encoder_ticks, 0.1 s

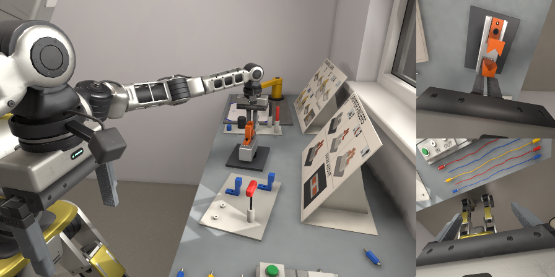R joints 119 47 -83 118 -58 104 -103, 320 -159 328, 0 0 -100, 0 -100 0, 110. L joints 62 67 -38 39 63 -98 -127, 395 669 123, 0 0 -100, -100 4 0, 9. Torso joints 355. Base. Camera 564 -375 577, -29 85 -43, 95 30 -4
3403,2580,1101,3394,1384,3231,874,110,2754,2814,1611,2495,2770,938,605,9,355,0,0,2048

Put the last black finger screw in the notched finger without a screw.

3403,2580,1101,3394,1384,3231,874,110,2743,2812,1613,2494,2774,948,606,0,355,0,0,2048
